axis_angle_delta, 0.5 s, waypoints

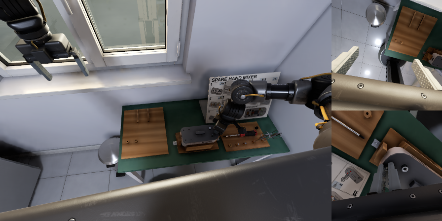R 379 -338 130, 0 0 -100, -70 72 0, 8. L 531 252 482, 0 0 -100, 0 -100 0, 110. Base. Camera 119 -13 801, 54 -10 -84, -18 -98 0

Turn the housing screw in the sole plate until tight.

right position: 0.0 0.0 0.0; rotation: 0.00 0.00 -1.00 53.0; gripper: 2.3
left position: 0.0 0.0 0.0
base: 0.0 0.0 0.0
